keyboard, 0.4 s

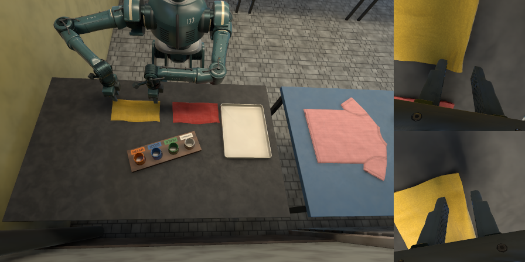R -360 946 616, -1 100 0, 3 0 100, 30. L -146 946 615, 0 100 0, 2 0 100, 32. Base. Camera 1796, 7 91 41, 100 -8 0

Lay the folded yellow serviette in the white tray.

R> f26 L> a10 f27 w3
